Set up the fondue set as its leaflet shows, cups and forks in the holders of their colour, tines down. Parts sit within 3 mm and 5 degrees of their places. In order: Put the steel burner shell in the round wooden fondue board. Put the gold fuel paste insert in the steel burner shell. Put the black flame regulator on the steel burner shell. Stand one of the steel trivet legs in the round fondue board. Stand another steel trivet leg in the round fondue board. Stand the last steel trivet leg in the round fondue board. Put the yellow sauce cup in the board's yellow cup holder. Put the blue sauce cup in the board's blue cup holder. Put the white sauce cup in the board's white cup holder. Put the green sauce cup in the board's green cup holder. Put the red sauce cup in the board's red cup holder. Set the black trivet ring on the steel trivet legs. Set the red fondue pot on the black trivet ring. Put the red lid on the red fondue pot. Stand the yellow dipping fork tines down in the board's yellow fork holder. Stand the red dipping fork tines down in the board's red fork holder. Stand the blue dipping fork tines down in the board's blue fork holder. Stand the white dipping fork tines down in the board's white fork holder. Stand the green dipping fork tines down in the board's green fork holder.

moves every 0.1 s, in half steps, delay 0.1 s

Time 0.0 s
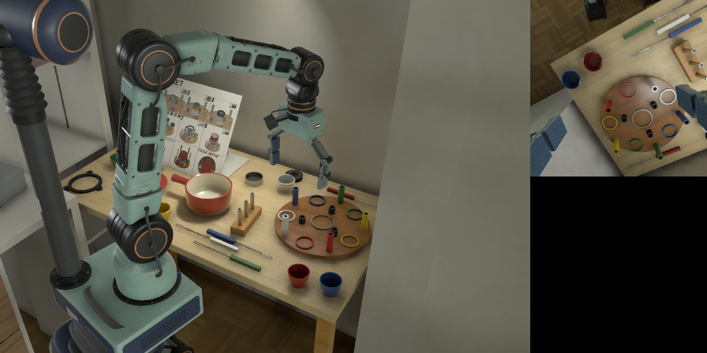C534 R521680517500600500428500569138e449590472

hold
R498500510
R492500525
R486502550500502500500
R480502573500504500494
R474504588500504500500
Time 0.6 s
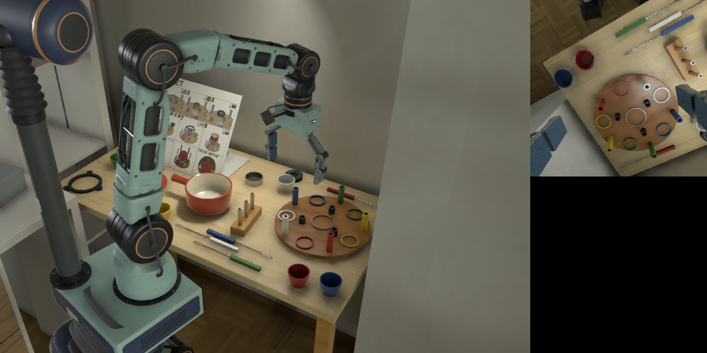C534 R518680527500600500429500570137e451590475

R470506596500504500486
R469510599502504500500
R471516600502504500488
R472522598502504499500
R472528598502504499487
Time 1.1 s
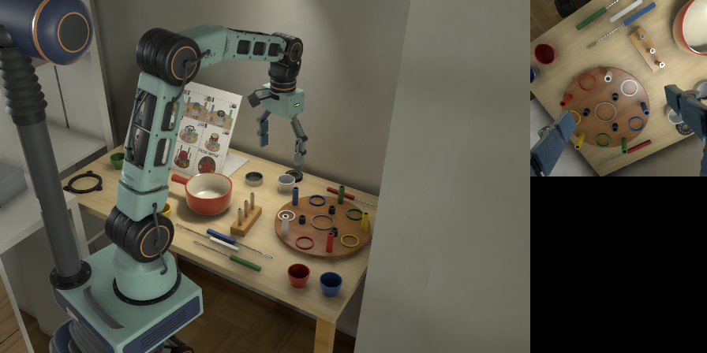C534 R510684554500600499432501573115e457594487

R472536594502504500500
R473544592502504500487
R474550588502504499500
R475554582502504499488
R476562579502504500500
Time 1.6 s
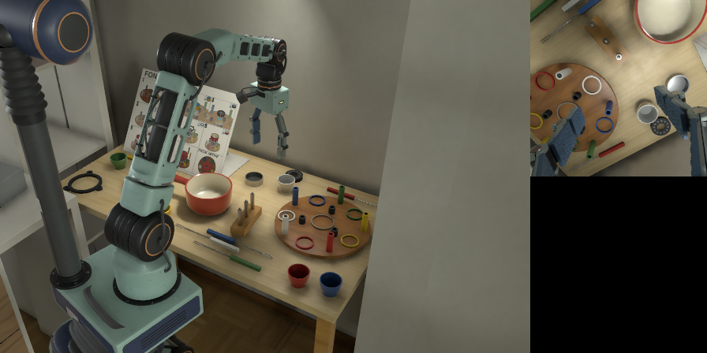C534 R503696578501600500435501576090e462603504

R479568577502504500491
R480572571502506499500
R481576567
R482580564502504499500
R483584560502504500500
